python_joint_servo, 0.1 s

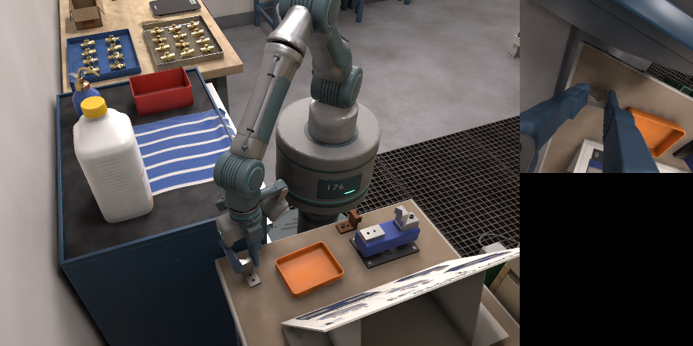R joints 39 32 98 8 47 -63, 497 -345 37, 12 4 -99, -31 95 0, 27. Torso joints 104. Base. Camera 1045 -416 841, -71 12 -69, 19 98 -2
arm.servo_j([0.682, 0.551, 1.710, 0.145, 0.816, -1.096])
arm.gripper.move(0.027)
torso.move(0.104)
base.move(0.000, 0.000, 0.000)

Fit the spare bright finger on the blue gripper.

arm.servo_j([0.681, 0.541, 1.710, 0.142, 0.826, -1.091])
arm.gripper.move(0.000)
